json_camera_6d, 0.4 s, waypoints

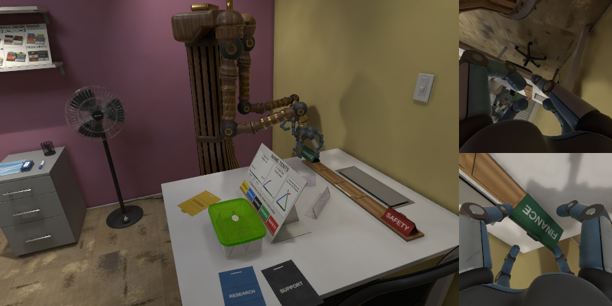R 485 -16 1610, 34 80 49, -31 -39 86, 126, tips 0 -72 179, 69 0 179, 0 73 179, -71 0 179. L 485 -151 2032, -8 96 -27, 26 28 92, 14, tips 0 0 179, 34 0 132, 0 -34 132, -34 0 132. Base. Camera 814, -5 -91 -42
{"right": {"position": [0.485, -0.016, 1.610], "rotation": [-0.885, 0.450, -0.115, -0.312, -0.394, 0.864], "gripper": 0.126, "thumb": [0.000, -0.072, 0.179], "index": [0.069, 0.000, 0.179], "middle": [0.000, 0.073, 0.179], "ring": [-0.071, 0.000, 0.179]}, "left": {"position": [0.485, -0.151, 2.032], "rotation": [-0.961, -0.008, 0.277, 0.264, 0.279, 0.924], "gripper": 0.014, "thumb": [0.000, 0.000, 0.179], "index": [0.034, 0.000, 0.132], "middle": [0.000, -0.034, 0.132], "ring": [-0.034, 0.000, 0.132]}, "base": [0.000, 0.000, 0.000]}

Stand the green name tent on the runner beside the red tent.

{"right": {"position": [0.526, 0.021, 1.518], "rotation": [-0.886, 0.449, -0.114, -0.308, -0.389, 0.868], "gripper": 0.110, "thumb": [0.000, -0.068, 0.179], "index": [0.068, 0.000, 0.179], "middle": [0.000, 0.067, 0.179], "ring": [-0.069, 0.000, 0.179]}, "left": {"position": [0.485, -0.151, 2.032], "rotation": [-0.961, -0.008, 0.277, 0.264, 0.279, 0.924], "gripper": 0.015, "thumb": [0.000, -0.001, 0.179], "index": [0.034, 0.000, 0.132], "middle": [0.000, -0.034, 0.132], "ring": [-0.034, 0.000, 0.133]}, "base": [0.000, 0.000, 0.001]}
